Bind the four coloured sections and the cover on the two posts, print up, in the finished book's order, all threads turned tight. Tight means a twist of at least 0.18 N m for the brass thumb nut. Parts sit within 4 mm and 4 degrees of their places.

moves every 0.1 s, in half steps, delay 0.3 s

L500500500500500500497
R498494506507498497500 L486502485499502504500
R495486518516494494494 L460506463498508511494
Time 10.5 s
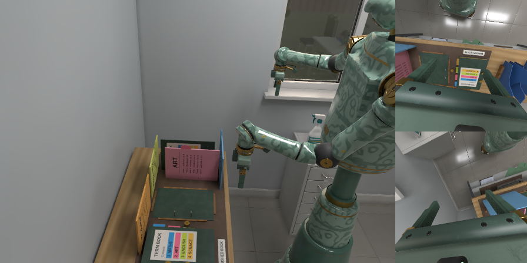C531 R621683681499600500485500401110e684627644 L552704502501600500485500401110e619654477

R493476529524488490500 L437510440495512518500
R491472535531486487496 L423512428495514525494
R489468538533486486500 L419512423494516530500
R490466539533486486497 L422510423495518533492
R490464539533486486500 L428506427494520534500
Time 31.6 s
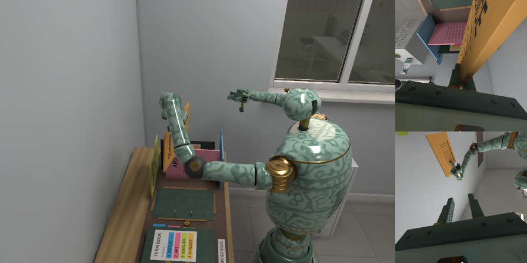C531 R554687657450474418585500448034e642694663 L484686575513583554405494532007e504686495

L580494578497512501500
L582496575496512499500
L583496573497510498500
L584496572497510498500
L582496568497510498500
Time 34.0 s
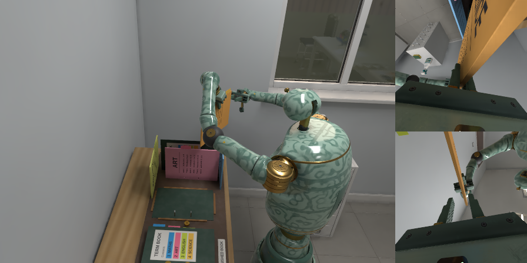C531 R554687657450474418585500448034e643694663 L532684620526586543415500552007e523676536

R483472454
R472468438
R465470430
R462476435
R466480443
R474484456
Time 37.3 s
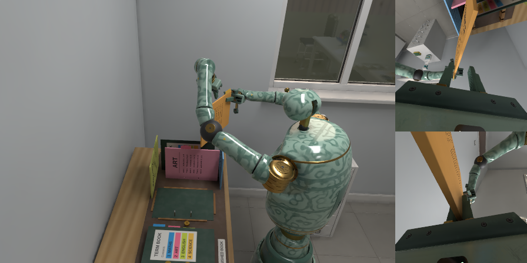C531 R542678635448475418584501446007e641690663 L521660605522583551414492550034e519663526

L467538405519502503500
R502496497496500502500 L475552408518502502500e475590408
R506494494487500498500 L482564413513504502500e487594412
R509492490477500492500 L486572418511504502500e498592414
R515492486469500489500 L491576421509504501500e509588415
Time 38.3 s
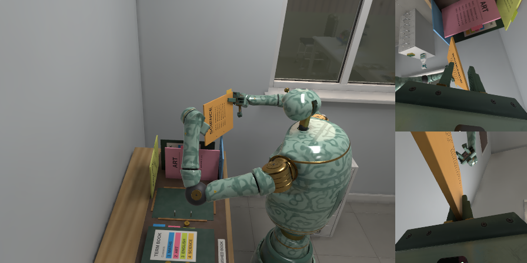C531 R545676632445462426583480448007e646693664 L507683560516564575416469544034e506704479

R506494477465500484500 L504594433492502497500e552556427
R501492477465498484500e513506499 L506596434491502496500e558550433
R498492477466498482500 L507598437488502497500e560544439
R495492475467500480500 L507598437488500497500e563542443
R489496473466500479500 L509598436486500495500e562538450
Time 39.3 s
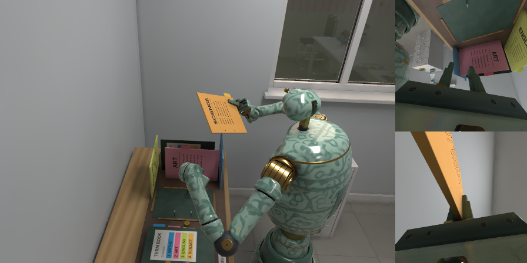C531 R543674621427448456566429475007e654699663 L510731526520573566415480548034e534732444

R460510463473494472500 L523570424476500493500e549498463
R456516458473494472500 L524558429476500493500
R454520454475496473500 L521544440479502495500
R453524449476498474500 L518532452483502496500
R452532439479502474500 L510516471489500498500
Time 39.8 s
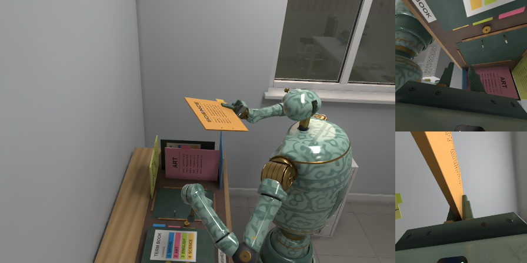C531 R534676612416459465546411495007e647702662 L515752507524582551414493551034e550736435

R452542431482506473500 L503506488
R458552423484512474500
R467560420486516478500
R479568416490520483500
R487572419493520488500
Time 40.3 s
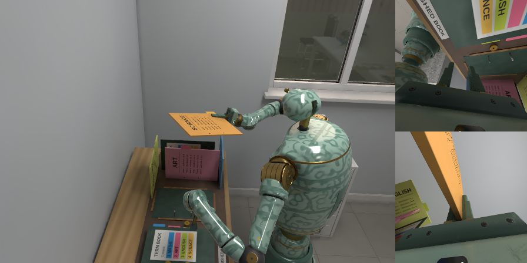C531 R522686597406476475522403511007e629698660 L518758499526587543415500552034e555734430

R496576425497522491500
R502580429499522494500
R506586434503522495500
R508592442508522496500
R506598458512522496500e484570427
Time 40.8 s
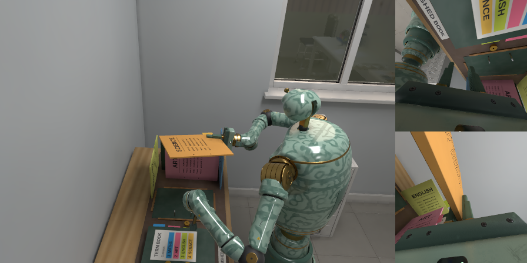C531 R517705577401490496510401513007e607710645 L518758499526587543415500552034e555734430

R502604472514520497500
R497606491517518497500
R493606503516516494500
R493592510514514493500
R494572513511510495500
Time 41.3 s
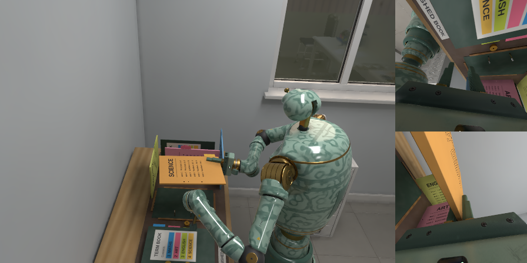C531 R518731566402494516507400501007e600731625 L518758499526587543415500552034e555734430

R495552511507506497500
R496536509504504501500
R498518506
hold
hold
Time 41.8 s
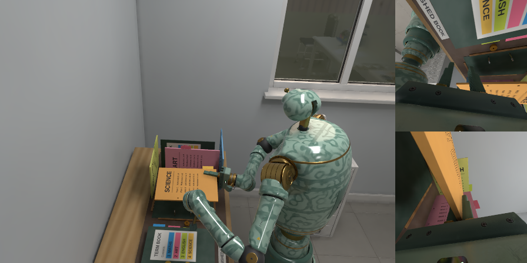C531 R515752569403497526500401488007e602739617 L518758499526587543415500552034e555734430

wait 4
R500496500 L502500501
L501500503
hold
hold
hold
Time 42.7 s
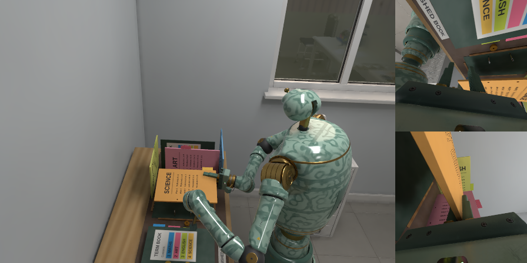C531 R515753569404496526500401488007e602739616 L518758499526587543415500552034e555734430

R500494500
R498496503
R491520510501502503500
R487548515503504502500
R492556509
R498546503
R503528499 L503498499
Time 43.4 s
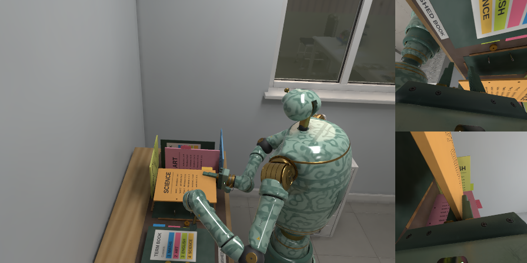C531 R514755570404496527501401487007e602739616 L518758499526587543415500552034e555734430

hold
hold
R500496500
hold
hold
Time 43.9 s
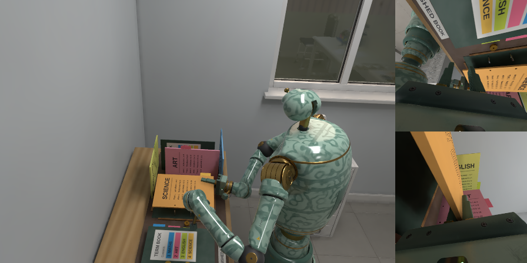C531 R513765571404496528500401486007e602742613 L518758499526587543415500552034e555734430

hold
R500512500498502499500
R499524497499502494500
R499524497499502494500
R501514498
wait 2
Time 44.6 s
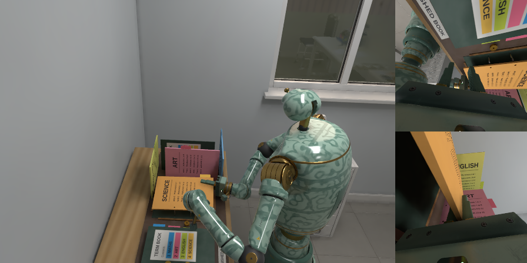C531 R512768571404500529496401485007e602742611 L518758499526587543415500552034e555734430

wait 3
R503498499
R503502499498498503500
R501506498
R500510500
R500512500
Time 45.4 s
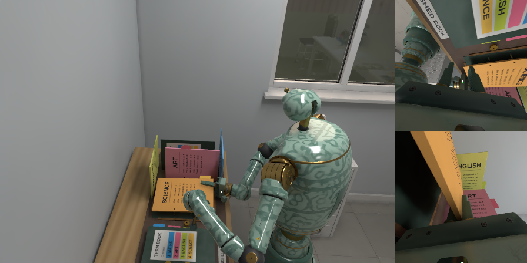C531 R513770571404500529495401485007e603743611 L518758499526587543415500552034e555734430

R503512499
R503506499
hold
R501498498
hold
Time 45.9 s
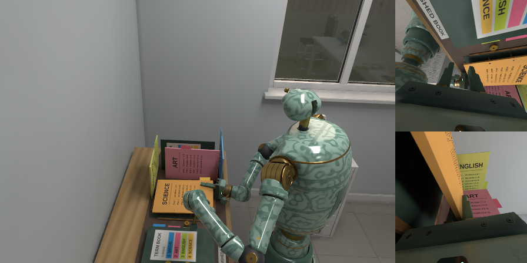C531 R512773571404500529496401486007e603744609 L518758499526587543415500552034e555734430

hold
R501498498500500500516
hold
R500498500
hold
R500498500501500503524
hold
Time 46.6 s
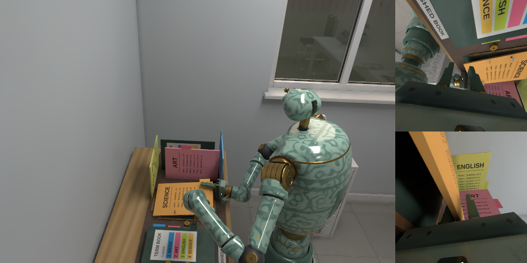C531 R513774571404501529495401486023e603744609 L518758499526587543415500552034e555734430

hold
R502498501500500500500
R502498501500500500523
hold
hold
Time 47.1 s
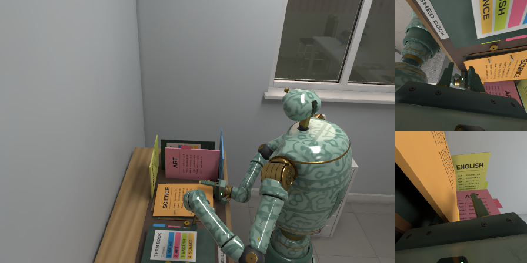C531 R512774571404500529496401486047e603744609 L518758499526587543415500552034e555734430

hold
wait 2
R531498490e510506507 L478492526509496501500
R564498480 L451484554521490502500e471530543
R582500476 L434476576528484502500e461538561
R579494479500500500494 L426470585529482503500e457538570
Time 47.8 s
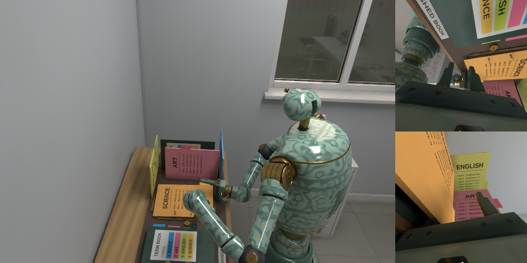C531 R513774571404500529496401486071e603744609 L518758499526587543415500552034e555734430

R550482498498494506500 L421464589531482501500e453532577
R513462521497486512493 L421460589529482500500e452528581
R489430527493482514500 L422456587527482499500e453522584
R484400516489480517496 L420452586527484499500e453514587
R489382502489478517500 L422448583527484499500e455506588
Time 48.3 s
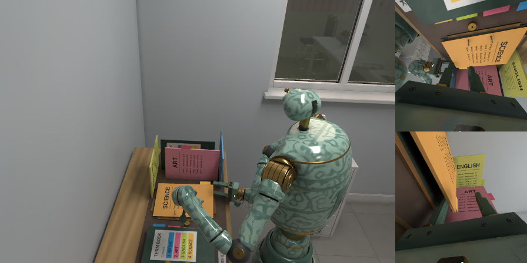C531 R529772567404499527497401486065e611748613 L501752517519575563409489540034e545742445

R496380495489478517496 L423448581527484496500e457500589
R505382496488480518500 L422446583525484495500e458492590
R512382501488480521495 L422444583525484495500e458484590
R522384507490480522500 L425444579524486492500e462476588
R529388515492480523496 L425446579523486491500e462468588
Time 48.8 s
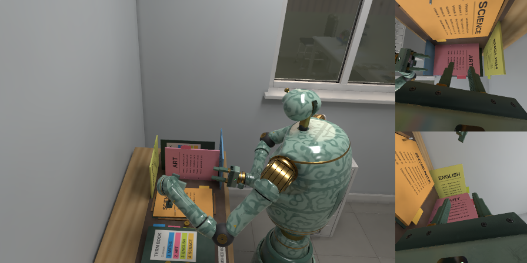C531 R527748570401488509512401496052e607735629 L481740538510558581404484524034e532744466

R530394535495482525500 L425450582524486490500e465462587
R530406556498484528496 L428460584523486487500e470458584
R525422577503484528500 L438478581520488485500e477458576
R519434593505486528496 L448496573517488485500
R515446599509488526500 L465514559513490487500
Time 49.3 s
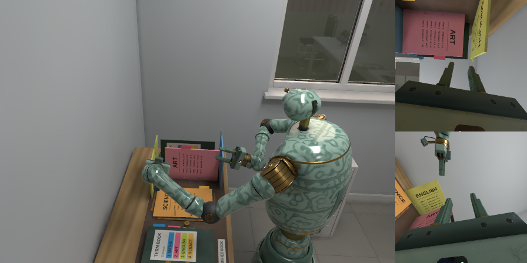C531 R532718573405469494531405508043e609720643 L461727559504540592401488510034e521736489

R514454601510490524500 L478522543509494490500
R517460601514490522500e571444534 L490518522504496493500
R518464602520490521500e567446526 L497506508
R522468604524490521500e563452521
R521472601527492518500e558462515
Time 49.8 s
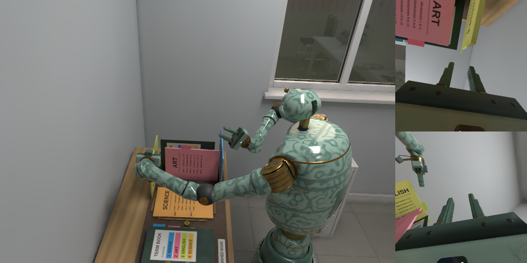C531 R537702597416449481551414508035e626702658 L449727576501526597400499502034e517727504

R521474601530492516500e547464510
R520476598534490514500
R519480593537490510500
R518480587536492507500
R517484579537492506500
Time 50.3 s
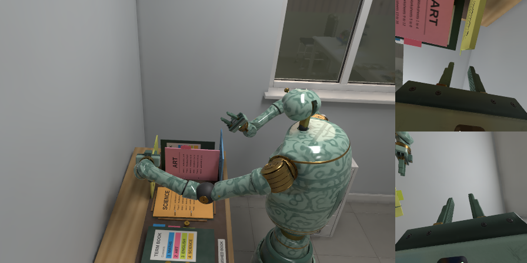C531 R542694623428442462564423495035e642690663 L449728577501526597400500501034e517727505

R517484574538494504500
R515484568538494501500
R513486562537496499500
R512488554533496498500
R510488546528498497500
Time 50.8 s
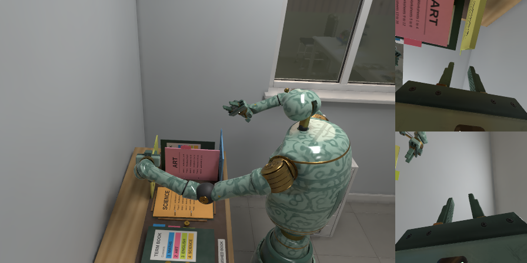C531 R547690646435454439570433476035e646684664 L449728577500526597400500500034e517727505

R508492534524498497500
R508492527518500498500
R504496515510500500500
hold
hold
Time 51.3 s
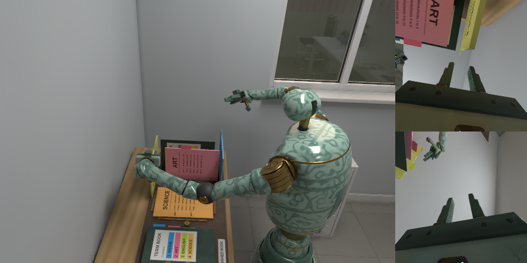C531 R550687659437475427570441460035e643680663 L449728577500526597400500500034e517727505

hold
hold
L500528500
L499558502
L499574502
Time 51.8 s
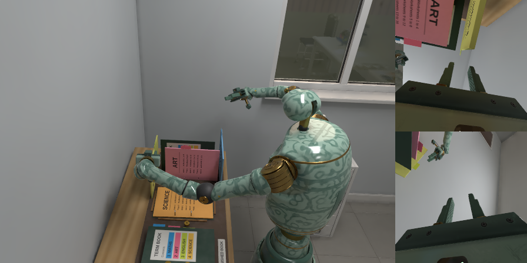C531 R550687661437479426570442457035e643680663 L449728577500526597400500500034e517727505

L500568500
L501558498
L503544499
L500524500
hold
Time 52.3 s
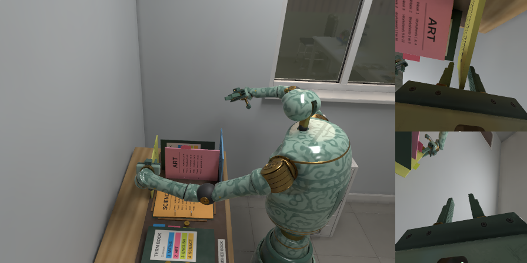C531 R550687661437478426570442457035e643680663 L449743577501525597400500501034e518729505

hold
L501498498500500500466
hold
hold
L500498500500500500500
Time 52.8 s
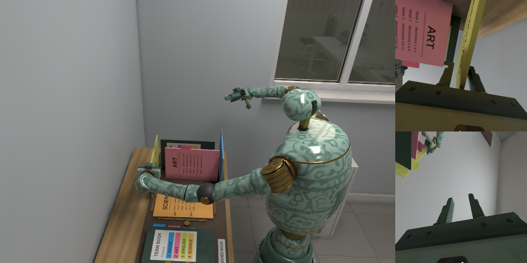C531 R550686661437478426570442457035e643680663 L449748578500526597400500500031e518729505

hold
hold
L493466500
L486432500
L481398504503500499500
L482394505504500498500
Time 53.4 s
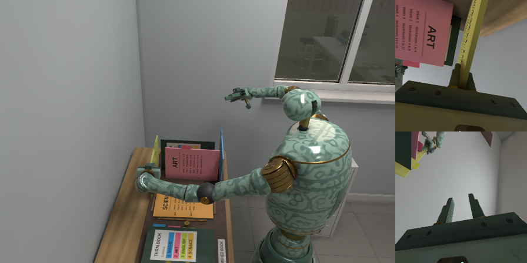C531 R550687661437478426570442457035e643680663 L449748577501526597400501501007e518728505

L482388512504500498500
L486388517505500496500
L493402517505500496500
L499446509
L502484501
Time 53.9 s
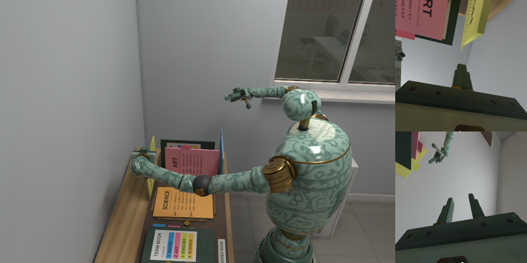C531 R550687661437478426570442457035e643680663 L443722580501524597400502501000e513718507

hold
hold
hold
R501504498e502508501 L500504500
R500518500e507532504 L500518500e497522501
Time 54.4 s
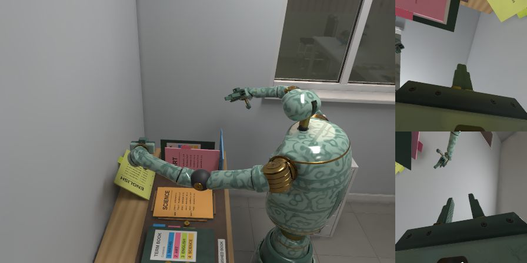C531 R550687661437478426570442457035e643680663 L443712581501522597400503501000e511712508

R499534502e510556509 L500534500e497546501
R498546503498500499500e510568509 L499548502498500499500e496562499
R499554502e509572511 L499556502e496568499
R500554500e509568511 L500554500e494568498
R501546498e508562510 L501546498e494566498
R501540498e509556508 L501540498e493562496
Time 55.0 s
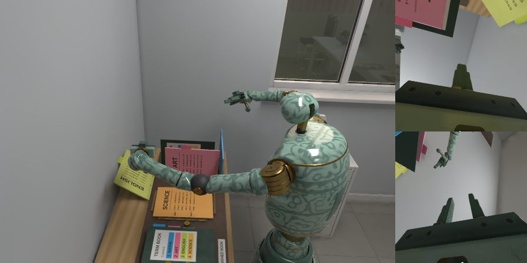C531 R550693662437479426569442458035e644689665 L443719581501523597400504500000e510720508

R501538498e509554508 L501536498e493560496
R503540499e509556508 L501540498e492562494
R503540499e509558508 L501540498e492562494
R500538500e509558508 L501540498e491562492
R501538498e509560508 L503536499e489560488
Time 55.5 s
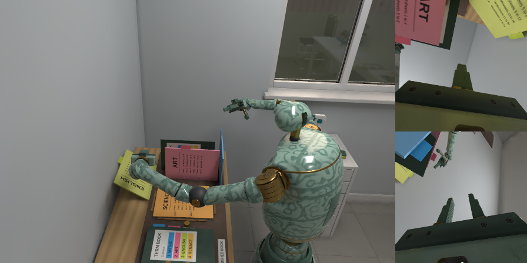C531 R549706662437478426569442458035e646706667 L442732581501523597400504500000e509737508

R502530497e509558508 L504528498e487558484
R505516496e510548507 L504514498e487542484
R505502496e506528502 L504500498502500501500e492518487
hold
R503498499502500501500
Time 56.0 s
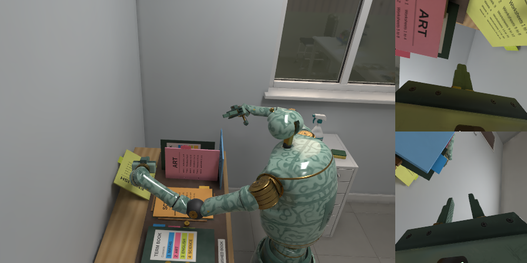C531 R549716662437479426569442458035e648721669 L443742581501523597400504500000e506753505

R500502500
hold
L507498493497502501510
L523494477488508499509
L539490461478512497509
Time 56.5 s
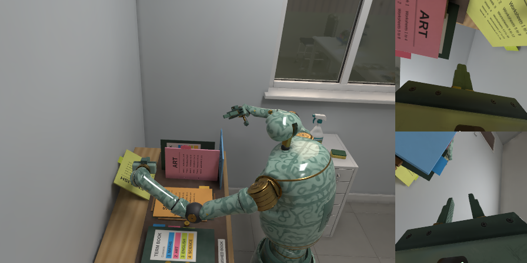C531 R550716661437479426570442457035e649724670 L443742581501522597400503500000e505755503

L550488452470514494500
L553488447467514492514
L550488447465514491500
L541490450465514488512
L530492455464512485500
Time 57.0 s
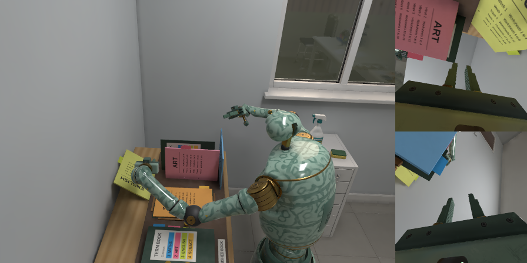C531 R550716661437479426570442457035e649724670 L450740575508535593400506506019e504754496

L518496459466508482513
L505500465469504479500
L489504471471500475513
L475510476475494473500
L467514480480488472513
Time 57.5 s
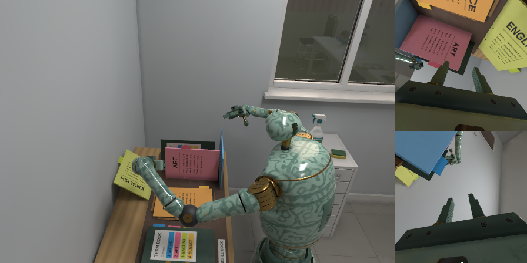C531 R550716662437479426570442457035e649724670 L459738563523559577403521512056e499742487

L461520483486484471500
L457524485491480470513
L457530485499478470500
L460534488505474475506
L462540489510472478500
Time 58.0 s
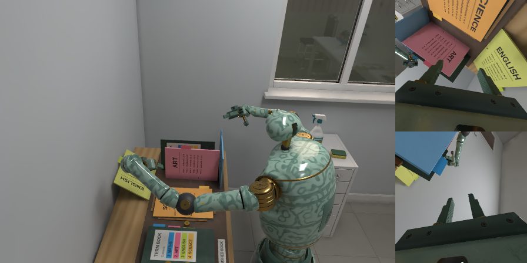C531 R550716661437479426570442457035e649724670 L452741557534566567411546500082e496729492

L461544490515470481500
L462548496517470485500
L462550499519470489500
L464548500521470490500
L467548502523470491500
